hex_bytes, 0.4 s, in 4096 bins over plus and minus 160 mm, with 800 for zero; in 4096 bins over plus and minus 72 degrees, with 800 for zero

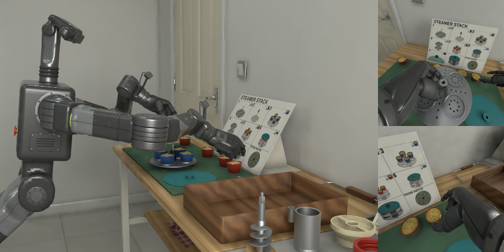R 157 352 1446, 25 72 64, 93 0 -36, 44, tips 15 6 124, 15 87 125, 6 43 74, -10 40 66, -22 39 59. L -67 257 1588, 51 76 -40, -61 0 -79, 7, tips 16 -32 124, 17 -63 125, 6 -45 62, -10 -43 56, -22 -42 51. Base. Camera 443, 0 17 99, 100 0 0

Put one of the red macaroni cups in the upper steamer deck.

8008008008008008008AB8008008008008008008008008008008008008008008007AD80D85E7E280680DFFF800800800800800800800800800800800800800800800800800800
